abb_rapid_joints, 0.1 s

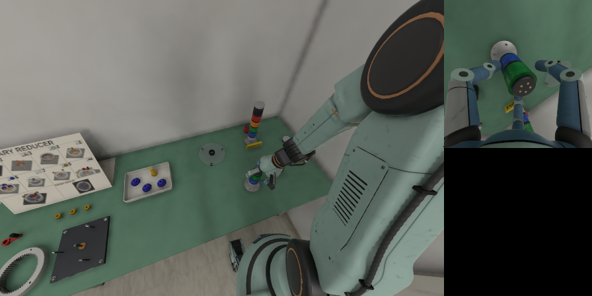R joints 17 15 141 62 26 -112, 314 -9 129, 15 32 -94, 77 55 31, 66, tips 0 -41 146, 36 21 146, -35 21 147. Torso joints 286. Base. Camera 44 198 748, 58 -10 -81, -17 -99 0
MoveAbsJ [16.8,15.3,141.4,61.6,25.7,-112.1], vmax, fine, tool0;
g_MoveTo 66.3;
Set_thumb [0.0,-41.1,146.5];
Set_index [35.8,20.5,146.3];
Set_middle [-35.4,20.9,146.6];
Set_torso [286.2];
Set_base [0.0,0.0,0.0];

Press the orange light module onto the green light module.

MoveAbsJ [16.9,11.3,141.2,54.5,28.0,-104.3], vmax, fine, tool0;
g_MoveTo 66.8;
Set_index [36.0,20.5,146.2];
Set_middle [-35.7,21.5,146.1];
Set_base [-0.1,0.0,0.0];
